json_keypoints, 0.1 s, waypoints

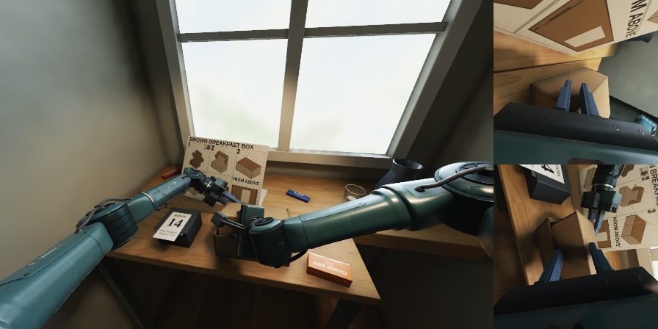R 456 95 1058, 67 42 -61, 67 -1 74, 50. L 613 143 988, 0 -85 -53, 0 -53 85, 18. Base. Camera 119 16 1432, 87 15 -46, 17 -99 0
{"right": {"points": [374.6, 44.9, 1131.2, 432.0, 95.2, 1032.2, 479.2, 94.3, 1083.9]}, "left": {"points": [613.5, 245.2, 1051.4, 613.1, 133.3, 1004.0, 613.2, 153.2, 972.0]}, "base": [0.0, 0.0, 0.000]}

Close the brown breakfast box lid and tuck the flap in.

{"right": {"points": [362.0, 45.1, 1113.4, 418.0, 95.1, 1013.5, 465.8, 94.4, 1064.3]}, "left": {"points": [612.6, 245.3, 1051.1, 613.1, 133.2, 1004.3, 613.2, 153.0, 972.1]}, "base": [0.1, -0.4, 0.000]}
